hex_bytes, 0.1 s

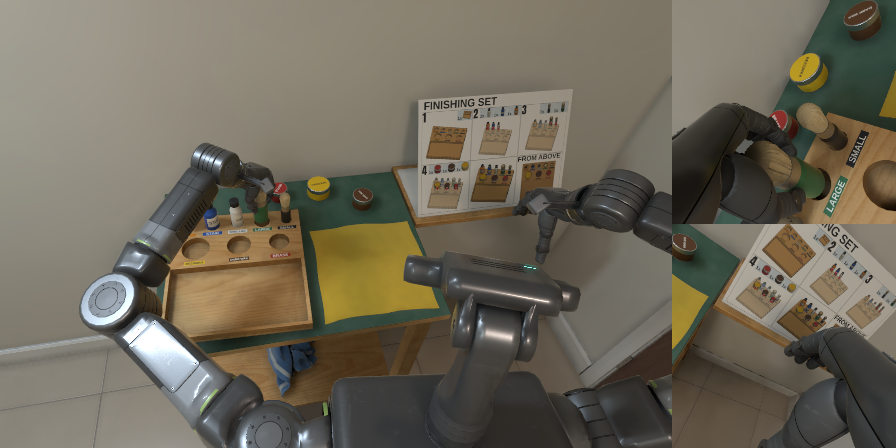R 404 618 534, 0 100 0, -6 0 100, 96, tips 15 -12 123, 21 106 124, 4 106 125, -13 107 122, -28 104 102. L -146 750 716, 0 100 1, -43 0 -90, 28, tips 15 -24 124, 24 -67 125, 7 -67 125, -11 -43 56, -22 -42 51. Base. Camera 842, 4 75 66, 100 -5 0

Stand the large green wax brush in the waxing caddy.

800800800800800800000800800800800800800800800800800800800800800800801804803800800800DB4800800800800800800800800800800800800800800800800800800
